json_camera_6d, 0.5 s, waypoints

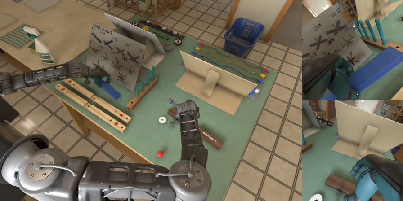R 157 61 974, -24 46 86, 67 -57 48, 52, tips 15 13 124, 23 80 125, 6 80 125, -10 40 66. L -284 -98 1130, 1 57 82, -73 57 -38, 34, tips 15 -22 124, 24 -71 125, 6 -71 126, -11 -43 56. Base. Camera 1751, 0 -57 -82
{"right": {"position": [0.157, 0.061, 0.974], "rotation": [-0.706, -0.688, 0.169, 0.667, -0.566, 0.485], "gripper": 0.052, "thumb": [0.015, 0.013, 0.124], "index": [0.023, 0.080, 0.125], "middle": [0.006, 0.080, 0.125], "ring": [-0.010, 0.040, 0.066]}, "left": {"position": [-0.284, -0.098, 1.130], "rotation": [0.688, 0.591, -0.421, -0.726, 0.571, -0.384], "gripper": 0.034, "thumb": [0.015, -0.022, 0.124], "index": [0.024, -0.071, 0.125], "middle": [0.006, -0.071, 0.126], "ring": [-0.011, -0.043, 0.056]}, "base": [0.000, 0.000, 0.000]}

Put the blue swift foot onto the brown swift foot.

{"right": {"position": [-0.003, -0.055, 0.917], "rotation": [-0.438, -0.867, -0.238, 0.618, -0.483, 0.620], "gripper": 0.052, "thumb": [0.015, 0.013, 0.124], "index": [0.023, 0.080, 0.125], "middle": [0.006, 0.080, 0.125], "ring": [-0.010, 0.040, 0.066]}, "left": {"position": [-0.261, -0.159, 1.023], "rotation": [0.659, 0.162, -0.735, -0.652, 0.610, -0.450], "gripper": 0.019, "thumb": [0.018, -0.057, 0.112], "index": [0.022, -0.052, 0.120], "middle": [0.005, -0.054, 0.119], "ring": [-0.011, -0.043, 0.056]}, "base": [0.000, 0.000, 0.000]}
